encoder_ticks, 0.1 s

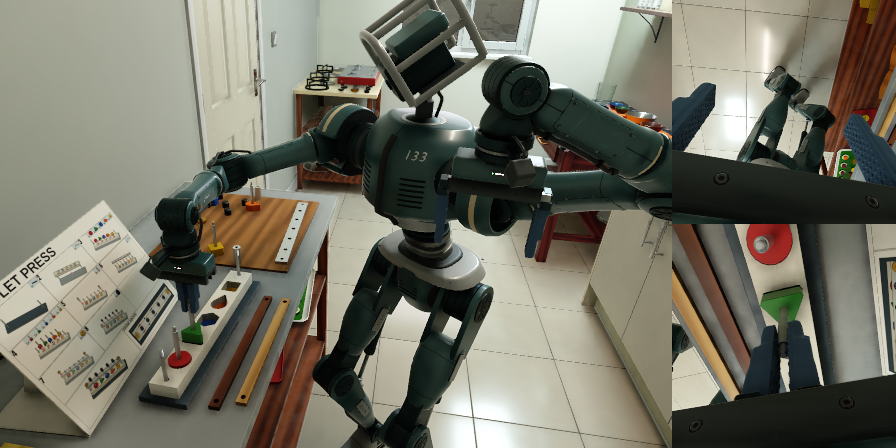R joints 77 25 -73 73 -105 97 9, 557 -143 134, 0 1 -100, 59 -81 0, 9. L joints 157 66 -120 104 -57 115 -111, 336 351 424, 0 0 -100, 50 -86 0, 110. Torso joints 394. Base. Camera 874 621 740, -61 -64 -47, -74 68 3
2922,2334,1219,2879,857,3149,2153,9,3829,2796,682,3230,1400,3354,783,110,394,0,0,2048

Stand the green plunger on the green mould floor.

2917,2333,1217,2878,854,3143,2152,0,3829,2796,682,3231,1400,3354,783,110,394,0,0,2048
